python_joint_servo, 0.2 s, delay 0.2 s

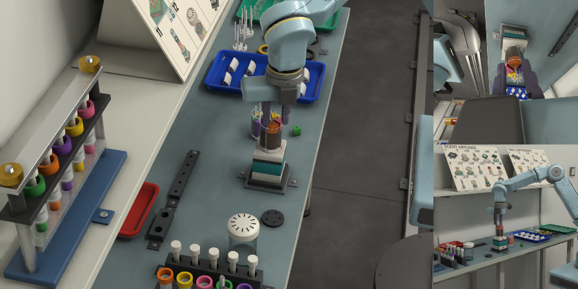R joints -9 28 41 90 -43 81 -79, 464 310 177, 0 0 -100, 94 35 0, 24. Torso joints 400. Camera 310 1399 1001, 19 -75 -63, -97 -25 0
arm.servo_j([-0.166, 0.497, 0.720, 1.579, -0.744, 1.416, -1.379])
arm.gripper.move(0.024)
torso.move(0.400)

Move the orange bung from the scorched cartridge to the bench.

arm.servo_j([-0.166, 0.513, 0.714, 1.593, -0.744, 1.384, -1.362])
